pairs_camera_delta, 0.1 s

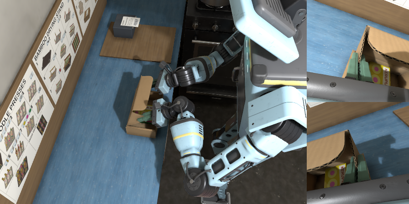R -30 -80 1401, -82 14 56, 25 -79 56, 3. L -54 70 1297, -85 25 47, 4 -85 53, 3. Base. Camera 2048, -1 -56 -83

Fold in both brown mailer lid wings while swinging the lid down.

R: position x=+8 y=+8 z=+9 rotation rx=+0.3 ry=-5.5 rz=+1.3 grip=+1 | L: position x=+12 y=+11 z=+15 rotation rx=+0.7 ry=-3.0 rz=+4.4 grip=+1 | base forward=+0 left=+0 turn_left=+0.0
